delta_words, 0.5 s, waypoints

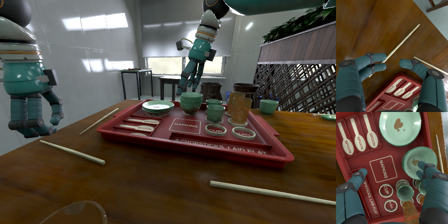R 66 76 444, -26 95 15, 47 -1 88, 112, tips 0 -66 145, 12 64 147, -12 64 147. L -271 142 264, -1 100 6, -30 -6 95, 25, tips 0 23 129, 12 -19 131, -12 -19 131. Base. Head 0 21. Camera 955, 0 35 94, 100 0 0

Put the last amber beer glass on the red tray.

R left 51 up 2 near 138 ccw 30 tipleft 4 open 1t500500500i500500500m500500499 L left 2 up 11 away 1 tipnear 2 cw 31 close 6t500496499i500504499m500504499 B500500500 E500500
